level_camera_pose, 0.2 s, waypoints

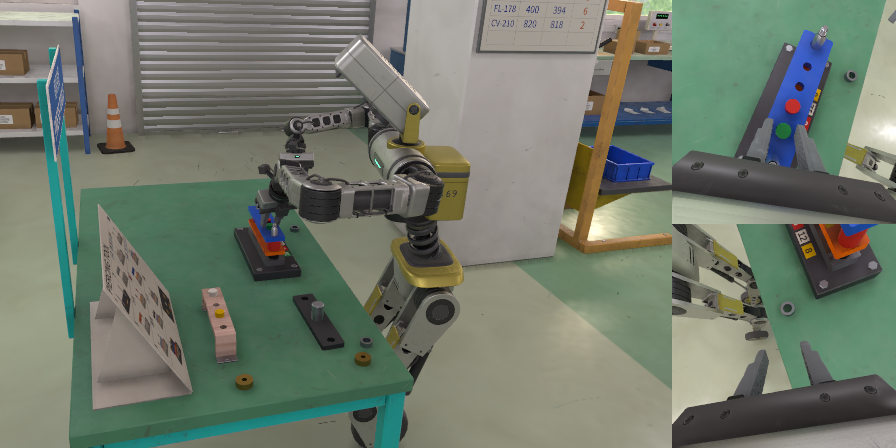R -83 758 1994, 9 89 -46, -98 0 -19, 46. L -139 729 1660, -24 87 44, 88 0 48, 31. Base. Camera 861, 2 40 92, 100 -6 0
R479689749509589454402500481046 L465682665476587544588500548031 B500500500

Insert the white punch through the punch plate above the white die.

L463676661
